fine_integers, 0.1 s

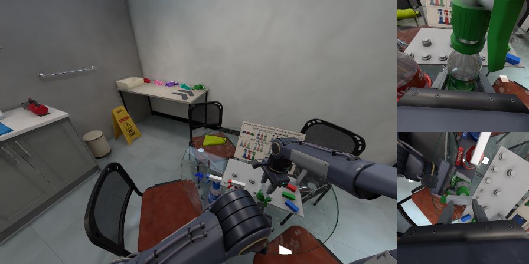R 431 -239 235, 0 0 -100, 97 22 0, 40. L 432 -238 69, 82 -31 -47, -36 -93 0, 57. Base. Camera 60 10 758, 81 11 -57, 13 -99 0
43062,-23866,23538,19577,24550,24,3979,43237,-23836,6932,25049,-4619,15022,5675,0,0,0

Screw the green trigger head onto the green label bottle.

43095,-23829,23541,12606,28730,-9,3979,43257,-23819,6939,25029,-4607,15028,5122,-3,0,1
